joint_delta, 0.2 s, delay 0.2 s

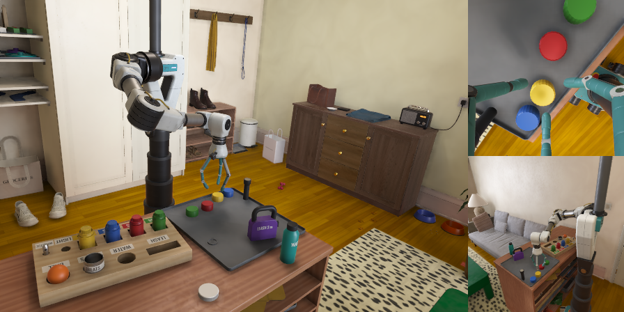R joints 76 29 -107 125 66 -79 -75, 391 -8 82, -1 -1 -100, -100 8 1, 64, tips 0 -38 199, 33 19 199, -33 20 199. Torso joints 446. Base. Camera 1262 -1061 738, -56 75 -35, 78 62 8

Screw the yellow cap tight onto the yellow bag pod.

R478465481465472520458501t500500500i500500500m501500500 B500500500
